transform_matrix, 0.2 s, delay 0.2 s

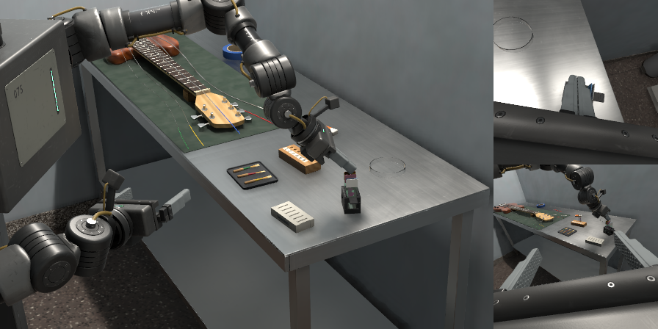R 429 -179 258, 20 97 -11, 97 -19 15, 110. L 720 279 96, 69 17 -71, 24 -97 0, 0. Camera 900 -1366 959, -22 86 -46, 97 22 -5
right matrix: -0.126 0.971 0.203 0.429 0.135 -0.186 0.973 -0.179 0.983 0.150 -0.108 0.258; gripper: 0.110
left matrix: 0.686 0.240 0.687 0.720 0.172 -0.971 0.168 0.279 0.707 0.003 -0.707 0.096; gripper: 0.000

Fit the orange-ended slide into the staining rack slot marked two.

right matrix: -0.126 0.971 0.203 0.429 0.135 -0.186 0.973 -0.180 0.983 0.150 -0.108 0.258
left matrix: 0.685 0.240 0.687 0.721 0.172 -0.971 0.168 0.279 0.708 0.003 -0.707 0.096; gripper: 0.028
